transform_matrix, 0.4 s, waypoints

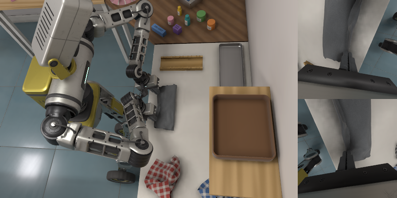R 312 -8 26, 38 -1 -93, 93 0 38, 2. L 313 143 26, 37 0 -93, -93 0 -37, 2. Base. Camera 549 -502 1222, -20 44 -88, 98 10 -17
right matrix: 0.007 0.926 0.378 0.312 1.000 -0.004 -0.007 -0.008 -0.005 0.378 -0.926 0.026; gripper: 0.002
left matrix: -0.002 -0.929 0.371 0.313 -1.000 0.003 0.003 0.143 -0.004 -0.371 -0.929 0.026; gripper: 0.002
base: 0.000 0.000 0.000

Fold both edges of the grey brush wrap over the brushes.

right matrix: 0.006 0.926 0.378 0.309 1.000 -0.003 -0.008 -0.008 -0.006 0.378 -0.926 0.021; gripper: 0.000
left matrix: -0.002 -0.924 0.382 0.311 -1.000 0.002 0.002 0.143 -0.002 -0.382 -0.924 0.022; gripper: 0.000
